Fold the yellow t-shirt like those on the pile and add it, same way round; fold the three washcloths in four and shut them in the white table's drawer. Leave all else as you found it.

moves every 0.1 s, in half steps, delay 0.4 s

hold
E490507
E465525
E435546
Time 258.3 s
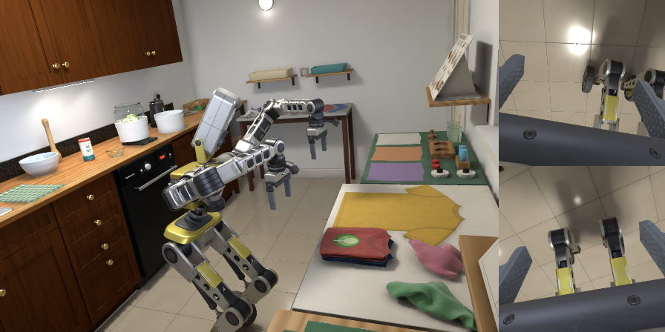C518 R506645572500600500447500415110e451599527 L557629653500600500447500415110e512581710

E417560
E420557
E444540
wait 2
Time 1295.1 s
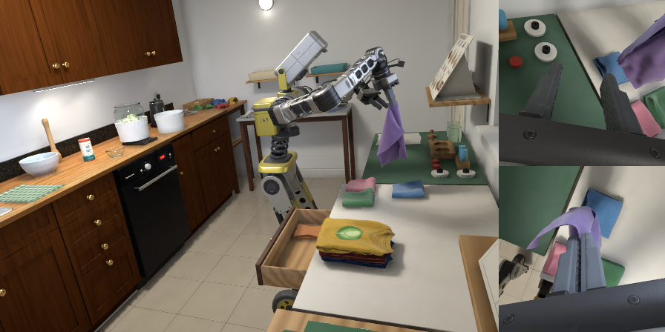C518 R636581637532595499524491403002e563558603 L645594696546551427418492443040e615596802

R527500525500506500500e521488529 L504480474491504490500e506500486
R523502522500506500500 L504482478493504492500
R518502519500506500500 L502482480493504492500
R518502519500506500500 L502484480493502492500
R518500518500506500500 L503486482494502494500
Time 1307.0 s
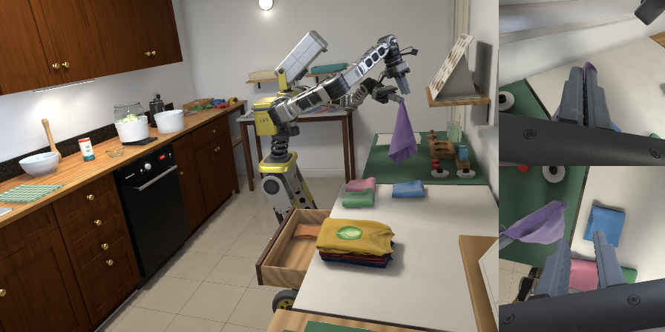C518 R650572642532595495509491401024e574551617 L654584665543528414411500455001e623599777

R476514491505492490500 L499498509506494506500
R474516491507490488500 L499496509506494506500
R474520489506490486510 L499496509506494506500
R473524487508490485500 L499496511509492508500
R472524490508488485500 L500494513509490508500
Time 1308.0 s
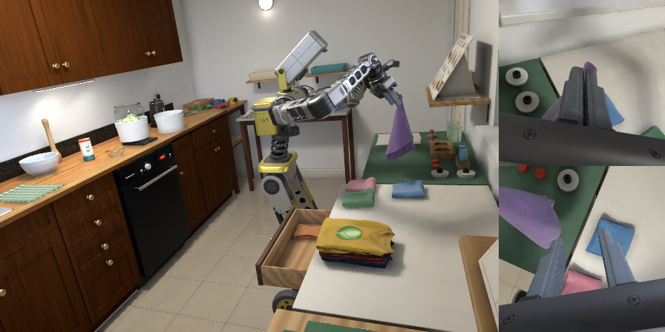C518 R637582637553584510523497403034e554564596 L654582670549542424417496444001e625593776

R468542504511482476500 L501492516512488511500
R469544509511484476500 L501492516514488510500
R471546513512486478500 L500494519514486512500
R474548516514486479500 L500494519512486513500
R475548520514488479500 L499494517512488511500
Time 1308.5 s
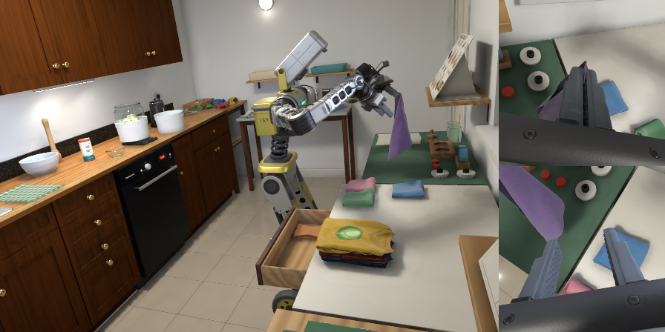C518 R628592637567570526536500407044e535575587 L654580675551555434424495436001e626587773

R478548525514488479500 L501494516512488511500
R482548529514488479500 L501492516512488511500
R486548529513488479500 L501494516512488511500e500474494
R486546529511488482500 L500494515511490509500
R488542531512490484500 L498494513509490508500
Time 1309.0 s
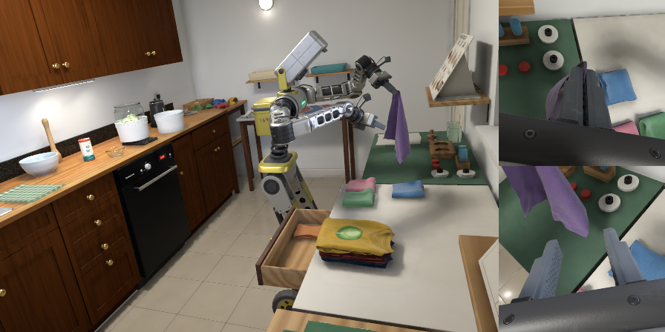C518 R620605641576550542548501412044e516581585 L654578679552568448432495427001e627580770

R490538530510492484500 L498496513507492508500
R494532527507492488500e505530503 L499496511506494506500
R496526520506494492500e500542506 L500496508506494505500
R497524518506494492500e495554510 L499498504506494505500
R496524520505494490500e490562514 L500498506506496505500
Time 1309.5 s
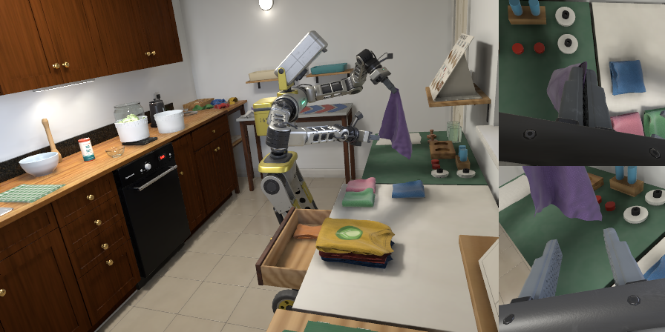C518 R616617649578531554557502418044e511585585 L654576684550577460440497420001e627574767

R495526525505494490500e487572521 L500496508506494505500
R497528524505496490500 L500496508506494505500
R496528522506496492500 L500498506506494505500e498484501
R498526520506496492506 L500498506504496505500
R498524520504496493500 L500496508503496503500e497480505
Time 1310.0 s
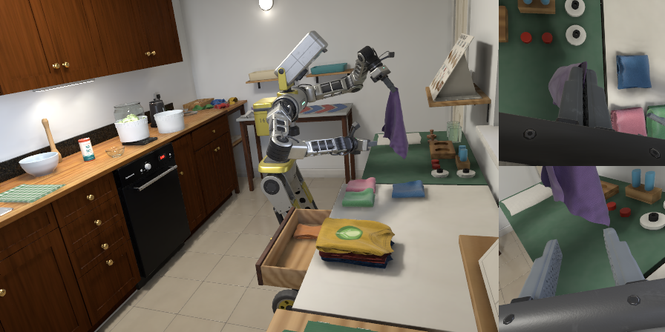C518 R615624655577520560561501421044e511597588 L654576686548581466444499417001e627571765

R498518515505496494500 L500498506503496503500e497482503
L501498502
R499502502
hold
hold
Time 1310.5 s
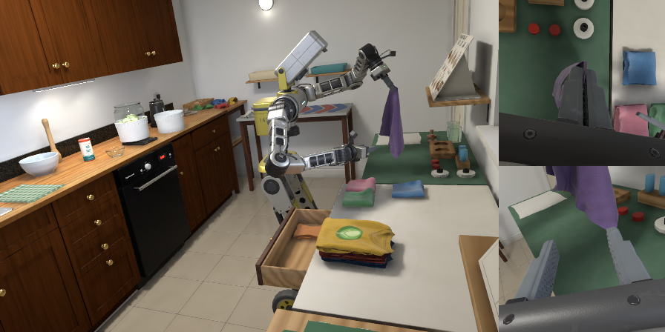C518 R615631661576511564565500424050e508615596 L654575688546584472448500415001e626567765

hold
hold
hold
hold
hold
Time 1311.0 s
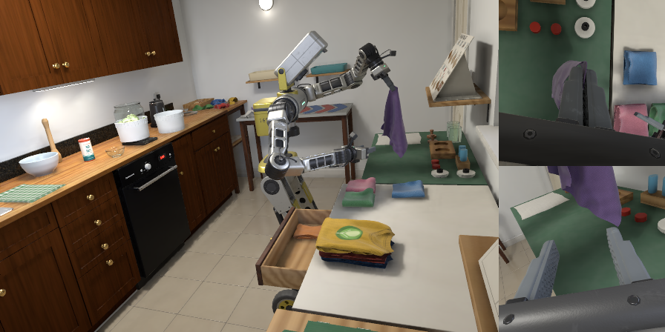C518 R615631662576510565565500424050e507618597 L654575688546585473449500414001e626566765

hold
hold
hold
hold
hold
